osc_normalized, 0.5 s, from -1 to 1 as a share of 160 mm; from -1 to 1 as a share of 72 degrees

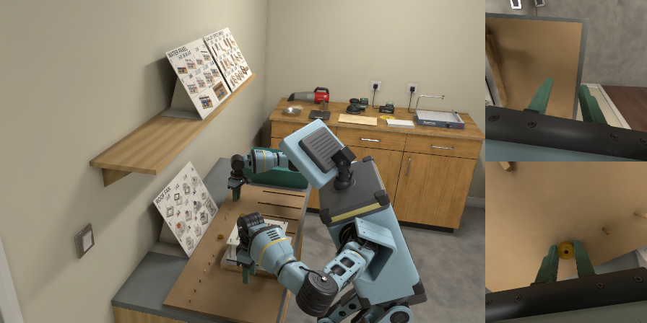R 587 -474 30, 1 0 -100, 40 92 0, 25. L 434 325 186, 0 1 -100, 30 95 1, 43. Base. Camera 330 1455 1141, 11 -90 -42, -99 -12 2

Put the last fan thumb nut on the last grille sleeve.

[-0.092, 0.109, 0.267, -0.001, -0.001, 0.270, 0.99, 0.274, -0.438, -0.009, 0.000, 0.000, -0.018, 0.22, 0.000, 0.000, 0.000]
